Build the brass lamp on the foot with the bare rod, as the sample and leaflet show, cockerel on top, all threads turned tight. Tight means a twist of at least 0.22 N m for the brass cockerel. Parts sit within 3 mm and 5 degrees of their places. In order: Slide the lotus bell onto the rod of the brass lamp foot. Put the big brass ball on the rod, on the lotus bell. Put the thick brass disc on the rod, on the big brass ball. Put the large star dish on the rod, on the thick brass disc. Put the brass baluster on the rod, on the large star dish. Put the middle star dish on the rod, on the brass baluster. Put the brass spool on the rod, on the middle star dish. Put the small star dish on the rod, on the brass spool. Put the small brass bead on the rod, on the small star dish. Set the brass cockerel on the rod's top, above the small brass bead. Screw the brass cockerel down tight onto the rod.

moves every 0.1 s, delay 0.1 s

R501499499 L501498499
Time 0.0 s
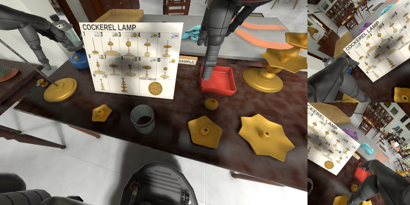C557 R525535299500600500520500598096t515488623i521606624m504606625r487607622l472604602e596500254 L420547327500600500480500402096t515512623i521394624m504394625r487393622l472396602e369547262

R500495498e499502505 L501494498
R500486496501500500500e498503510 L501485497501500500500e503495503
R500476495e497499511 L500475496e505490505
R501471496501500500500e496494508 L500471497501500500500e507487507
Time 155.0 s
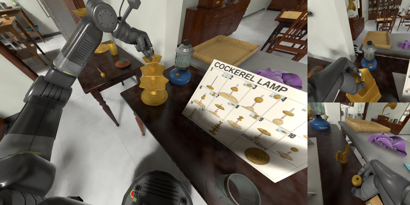C551 R650623310459591505512500599023t515520624i515573625m507543574r490540566l478539560e635562216 L495560363548587487473500404011t516472624i515436626m507455562r490457556l478458551e410561307

Rt500504500i500496500 Lt500502500i500498500
Ri500501500 Lt500502500i500498500
Rt500504500i500501500 Lt500508500i500492500m500501504r500502504l500502502
Ri501495499r500500499 Li500492500m500501506l501502503
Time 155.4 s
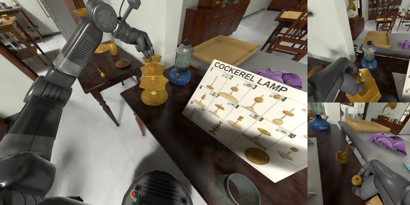C551 R650623310459591505512500599020t515523624i515572625m507543574r490540566l478539560e635562216 L495560363548587486473500404014t516474624i515434626m507455562r490457556l478458551e410561307

Rt500509498i501489498m500500497r500500497l501501498 Lm499500507r500502507l501502506
Rt501513497i502484497 Lt499502500m499500506
Ri502486497m500500497r500500497l501500497 Lm500500505r500500504
Rt501515497m500500497r500500497l500500498 Lm500501504r500500502l500500502
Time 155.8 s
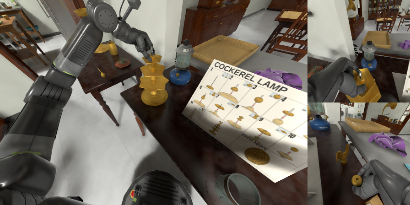C551 R650623310459591505512500599017t516524624i515569625m507543572r490540564l479540558e635562216 L495560363548587486473500404024t515481624i515426626m506456571r490459563l479461557e410561307

Rt500510498i500491498m500500497r500500497l500500498 L496495500r500500502l500500502
Rt500506499i500495499m500500497r500500497l500500498 L492488501
R499494500m500500497r500500497l501501498 L484481503r500500501
R499485500m500500497r500501498l500501498 L476479506
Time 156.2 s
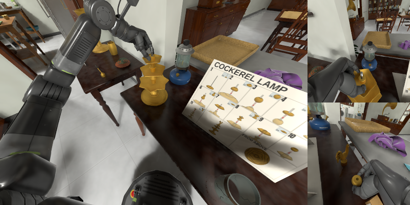C551 R650623310459591505512500599018t515524624i515570625m507543568r490540560l479540555e634562216 L493557363548587486473500404024t515481625i515426626m506457574r490459565l479461559e410561307

R498472500m500501498l500501498 L466481508
R495460500 L458485509
R491450502t501507499i501493499m500501499r500501499 L451491509
R488443504t501509498i501492498 L448499509
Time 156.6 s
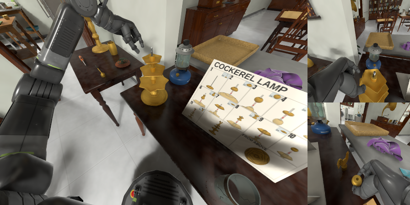C551 R649615310459591505512500599018t515524624i515570625m507544565r490541559l478541553e635559214 L482551366548587486473500404024t515481625i515426626m506457574r490459566l479461559e406557306

R484441506t501511498i501490498m500501498r500501498l500501499 L449504509
R479442508t501512497i501489497e500488502 L453505507
R474445510t501513497i501487497r500501498l500501499e500487506 L462504506
R470446512t501515497i502486497m500500499 L471504504
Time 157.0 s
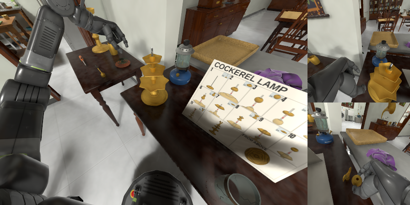C551 R643590313459591505512500599018t515524624i515569625m507545564r490542557l478542552e635555213 L461552370548587486473500404024t515481625i515426626m506457574r490459566l479461559e398558301

R466450513 L481503502
R463452514
R460455515500501500500t501514496 L497499499
R458458516
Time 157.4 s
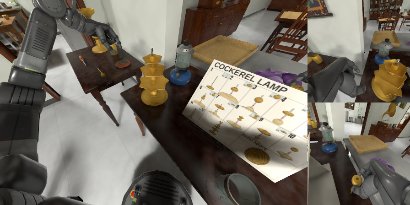C551 R630571319460591505512500599018t515525624i515569625m507545563r490542556l478542551e635551217 L455553371548587486473500404024t515481625i515426626m506457574r490459566l479461559e395559299

R455462517
R452465518
R450468518e493485527
R448471519e491482529
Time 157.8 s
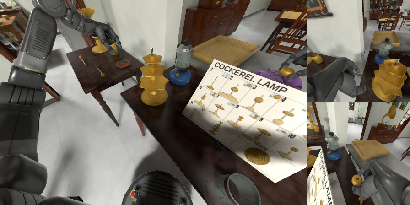C551 R612557326460591505513500599017t515525624i515570625m507545563r490542556l478542551e634547226 L455553371548587486473500404024t515481625i515426626m506457574r490459566l479461559e395559299

R448475519500501500500 L499499499
R445478519
R446480519
R444481519501501501500
